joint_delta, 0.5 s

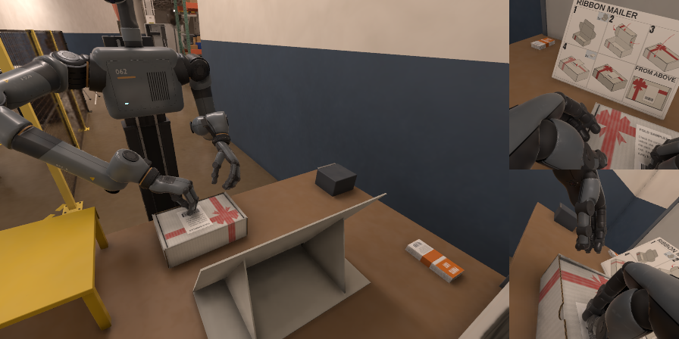R joints 69 56 -103 103 -13 -5 91, 529 6 87, 15 23 -96, 48 83 27, 0, tips 15 46 121, 24 52 125, 6 51 124, -13 51 121. L joints -8 13 -24 129 -1 -71 79, 509 115 139, 27 -63 -72, -81 -55 17, 26, tips 17 -38 125, 27 -81 125, 6 -81 125, -16 -81 121. Torso joints 673. Base. Camera 1132 -127 563, -74 46 -50, 52 86 2

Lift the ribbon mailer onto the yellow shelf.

R489507495521493488500500t504516493i499486494m500493497r500500500 L518504603479665469666501t500500500i500500500m500499501r500501500 B500500500
